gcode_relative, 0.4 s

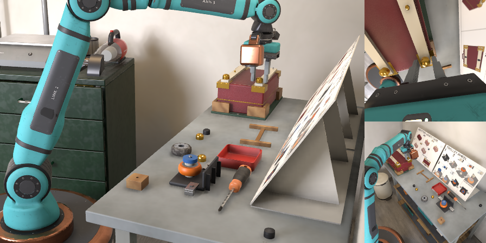R 465 648 933, 0 0 -100, 94 34 0, 32. Camera 1404 -650 1329, -67 67 -33, 70 71 1

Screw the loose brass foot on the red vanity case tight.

G91 G1 X-0.2 Y0.3 Z0.2 A0.1 B-0.1 C45.2 S32.5
